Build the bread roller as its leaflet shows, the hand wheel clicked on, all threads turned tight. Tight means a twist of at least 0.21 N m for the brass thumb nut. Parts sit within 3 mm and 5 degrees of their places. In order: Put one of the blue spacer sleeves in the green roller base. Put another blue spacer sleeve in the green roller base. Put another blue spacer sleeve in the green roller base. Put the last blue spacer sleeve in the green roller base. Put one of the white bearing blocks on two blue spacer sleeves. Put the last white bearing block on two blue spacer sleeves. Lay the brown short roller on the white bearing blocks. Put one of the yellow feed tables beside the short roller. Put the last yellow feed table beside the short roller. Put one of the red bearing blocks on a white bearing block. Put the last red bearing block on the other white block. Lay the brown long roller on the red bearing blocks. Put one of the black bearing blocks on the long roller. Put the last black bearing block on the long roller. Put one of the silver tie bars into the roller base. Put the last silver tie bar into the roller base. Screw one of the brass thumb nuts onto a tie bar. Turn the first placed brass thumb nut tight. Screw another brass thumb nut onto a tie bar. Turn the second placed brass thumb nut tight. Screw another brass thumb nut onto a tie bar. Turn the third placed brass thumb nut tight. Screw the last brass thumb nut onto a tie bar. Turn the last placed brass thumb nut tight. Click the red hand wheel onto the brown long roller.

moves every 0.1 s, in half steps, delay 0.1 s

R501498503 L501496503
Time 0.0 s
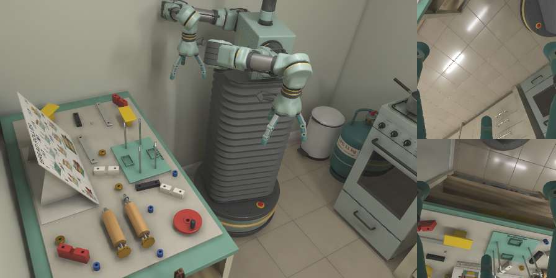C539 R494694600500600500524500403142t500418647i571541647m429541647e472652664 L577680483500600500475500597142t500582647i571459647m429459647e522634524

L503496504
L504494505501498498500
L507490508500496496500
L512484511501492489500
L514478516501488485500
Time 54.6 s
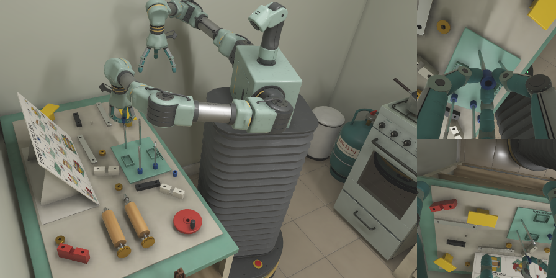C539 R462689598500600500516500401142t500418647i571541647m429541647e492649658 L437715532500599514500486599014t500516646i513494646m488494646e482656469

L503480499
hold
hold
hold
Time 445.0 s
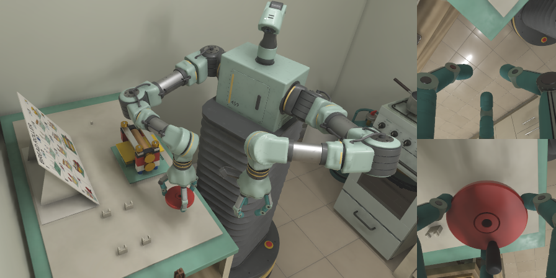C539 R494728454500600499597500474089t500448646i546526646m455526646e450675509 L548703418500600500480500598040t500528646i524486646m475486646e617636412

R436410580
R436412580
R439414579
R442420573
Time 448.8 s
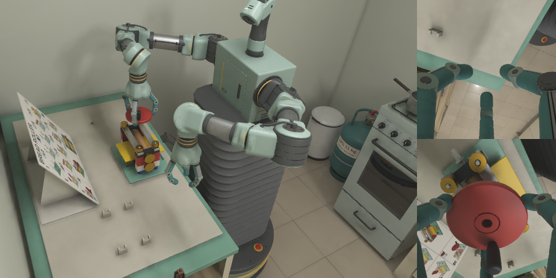C539 R453703524499600500582500442089t500448646i546527646m455526646e435654592 L500703444500600500516500599040t500528646i524486646m475486646e563637414

Re511428506
Re513428505
Re516426504
Re519428498
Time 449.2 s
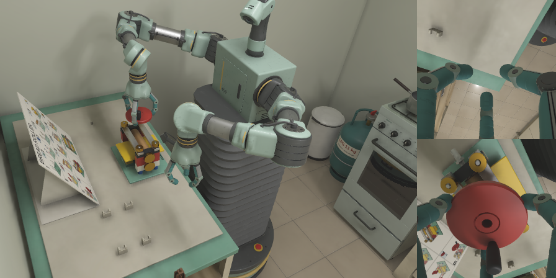C539 R453703524499600500582500442089t500448646i546527646m455526646e437641593 L500703444500600500516500599040t500528646i524486646m475486646e563636414

Re523426494
Ri445470472m555470472e525428490
Re529426488
Re524444488
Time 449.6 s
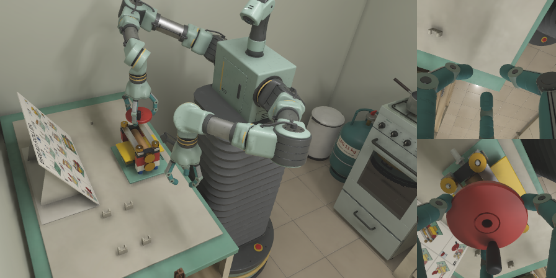C539 R453703524499600500582500442089t500448646i546527646m455527646e441627592 L500703444500600500516500599040t500528646i524486646m475486646e563636414

hold
hold
hold
hold
R501474503 Lt500510500i508496500m492495500
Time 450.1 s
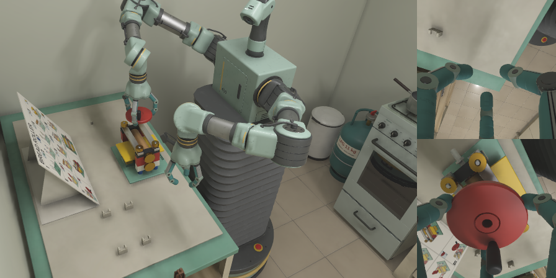C539 R453703524499600500581500442089t500448646i546527646m455527646e443623591 L500703444500600500516500599040t500528646i524486646m475486646e563637414

R500454504499504497500 Lt500516500i514492500m486492500
R493454514497518487500 Lm488493500
R486476527496534478500 Li508496500
R478498538493546469500
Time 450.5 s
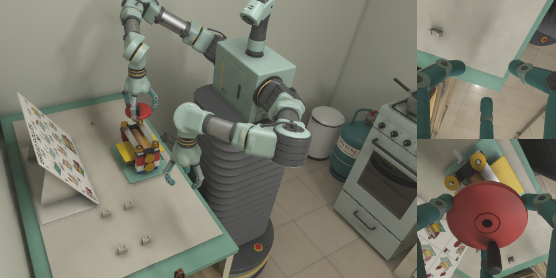C539 R452697525503600499578497437089t500448646i546527646m455527646e444622596 L500703444500600500516500599068t500542646i536479646m464479647e563637414

R474510541492550464500
R473514543492552464500
R473514543492552462500
R476514542493554465500
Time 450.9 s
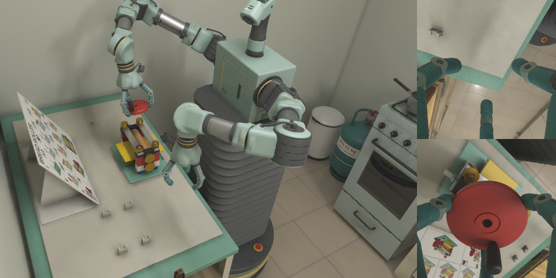C539 R447699533526596489548477415089t500448646i546527646m455527646e441632609 L500703444500600500516500599071t500543646i538478646m462478646e563637414

R477514540492554464500
R477516540492552464500
R476516542492552462500 L501498503
R476516542492552462500 L494506511506502505500
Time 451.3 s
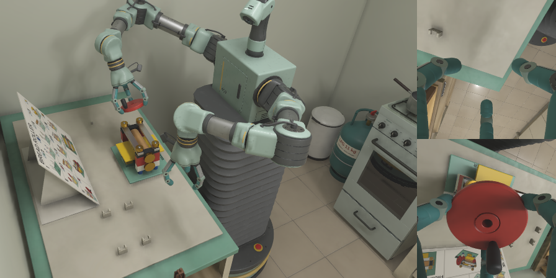C539 R443702539541587473511466407089t500448646i546527646m455527646e441642622 L500703444500600500516500599071t500543646i538478646m462478646e563637414

R477516540493552461500 L489516521515506510500
R480520539494552459500e514544555 L483528534525508517500
R482522536495550457500 L476536542532510521500
R483526534496550455500 L471542548535512525500
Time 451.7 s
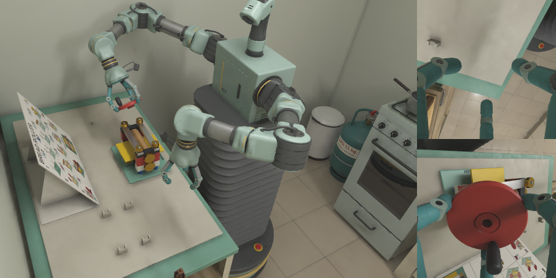C539 R439705545549576457477465410089t500448646i546527646m455527646e444650633 L497707449494599510519492598071t500544646i538478646m462478646e565643412

R483526532498548452500 L470544550538512526500
R483530532500546448500 L469546551537512528500
R485532528501544446500 L469546551537512528500
R487536525502542445500 L469546551536512530500
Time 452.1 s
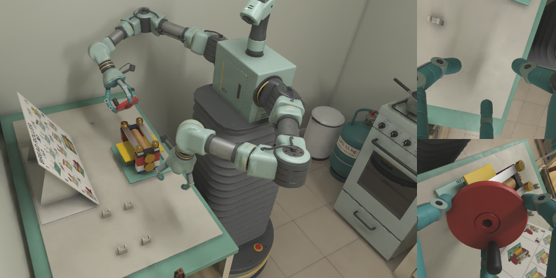C539 R436711551555557439438479424089t500448646i546527646m455527646e446658640 L490716459478591535531472591071t500544646i538478646m462478646e567655410

R489538521503540443500 L469546551536512530500
R492540520503538441500 L469546551536510530500
R494540517504534439500 L469546551536510530500
R495542513505530437500 L468546553536510530500
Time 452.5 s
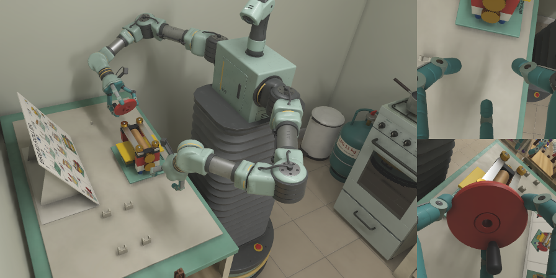C539 R434717554557540428421504439089t500448646i546527646m455527646e447666642 L484723468467578554542461582071t500544646i538478646m462478646e568669410

R497544510506528436500 L468548553535510532500
R499546506504524435500 L468548553534508534500
R501546507504522437500 L469548551534508534500
R503544504503520438500 L471546552534506531500
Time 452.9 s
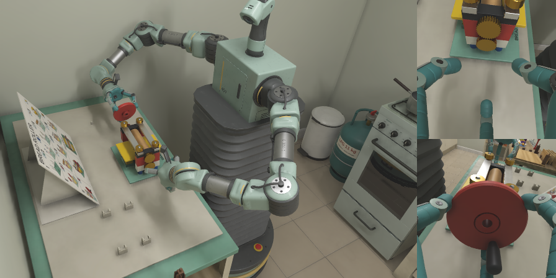C539 R433725555556520420420539454089t500448646i546527646m455527646e447675638 L477731478458557571555454569071t500544646i538478646m462478646e567685412

R504542502503518443500 L473544549532506530500
R503534499502514454500 L477536540526506524500
R503524499500510464500 L484524530519504519500
R503512499 L492512516
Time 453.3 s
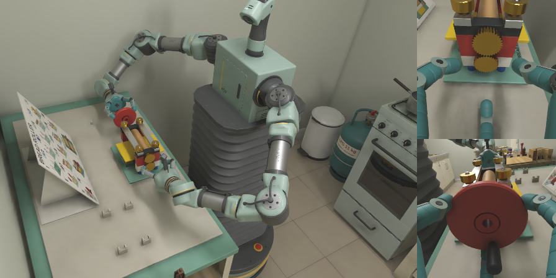C539 R432732556551503414433564462089t500448646i546527646m455527646e446684635 L472738487454535581565452558071t500544646i538478646m462478646e565702419

hold
L502498501501500503500
R504496502500500500500
hold
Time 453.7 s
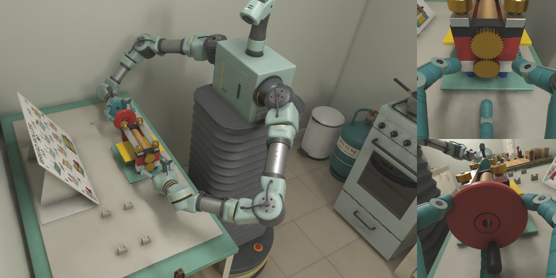C539 R432733555550500413437568463089t500448646i546527646m455527646e447685635 L471739488453531583567452556071t500544646i538478646m462478646e565705420

hold
R509496491 L498498508
R515494481i444470472m555471472 L494496517
R517494475 L491496522500502500500
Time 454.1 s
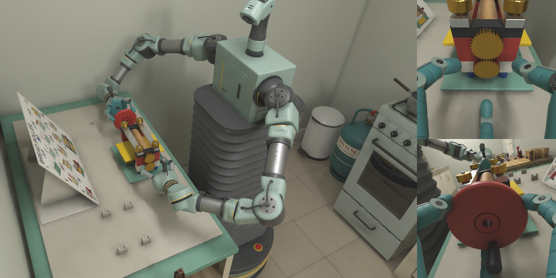C539 R433733554550500413437568463089t500448646i546527646m455527646e447685635 L470739489453531583567452556071t500544646i538478646m462478646e564705420

R516494477 L493496519e478498504
R513496484 L496496512
hold
hold
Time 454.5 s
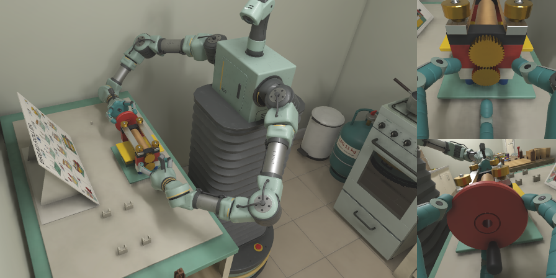C539 R435733551550500413437568463089t500448646i546527646m455527646e446685634 L469739492453531583568452556071t500544646i538478646m462478646e562704421

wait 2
R502496501
R503496499 L502498501
R505496494 L501498503
R507496490 L500498504
R508496488 L500498504
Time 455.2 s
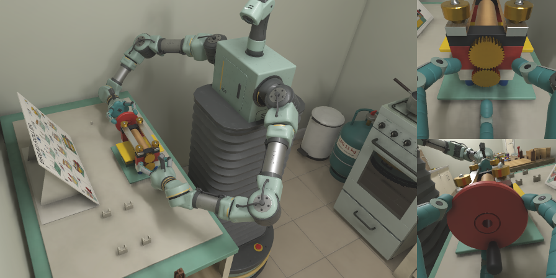C539 R436733551550500413437568463089t500448646i546527646m455527646e446685634 L469739492453531583568452556071t500544646i538478646m462478646e561704421

R508496488t500542487i444471473 L500498504
R508496488 L500498504
R510496489 L500496504
R510496489502500501500 L500496504
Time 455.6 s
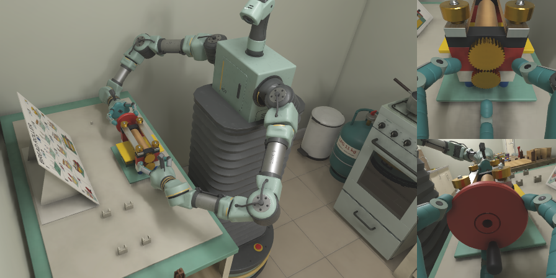C539 R437733548550500413437568463089t500449646i546528646m455527646e446685634 L468739493453531583568452556071t500544646i538478646m462478646e561705421

R510496489 L500496504
R508496488 L500498504
R508498488 L500498504
R508496488 L500498504
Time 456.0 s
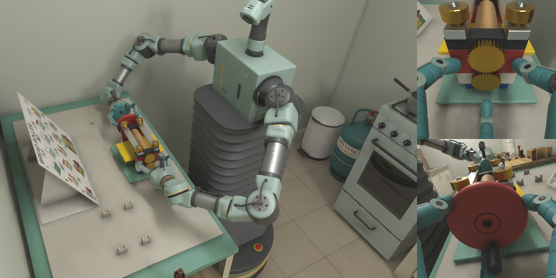C539 R438733547550500413437569464089t500449646i546528646m455527646e446684634 L468739494453531583568452556071t500544646i538478646m462478646e560705421

R507496490
hold
hold
hold
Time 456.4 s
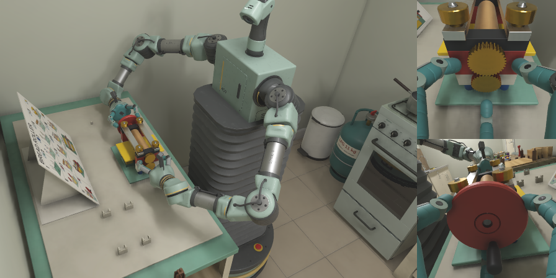C539 R439733545550500413437569464089t500449646i546528646m455527646e446684633 L468739494453531583568452556071t500544646i538478646m462478646e560705421

hold
hold
hold
R504496497
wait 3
R504498497
R507498495 L500496504
R510498489 L497496510
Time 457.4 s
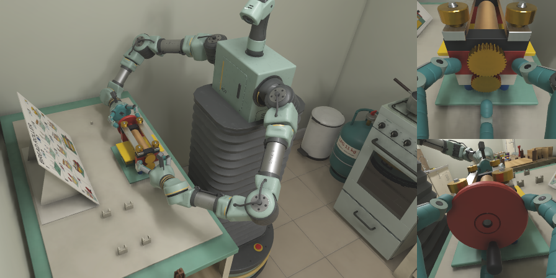C539 R439733545550500413437569464089t500449646i546528646m455527646e446685633 L468739494453531583568452556071t500544646i538478646m462478646e560705421

R513498484 L495496513
R515498481 L494496517500500500500
R517500475 L491494522t500501501i501500501
R518500473t500542487i446468473m553468473 L490494524
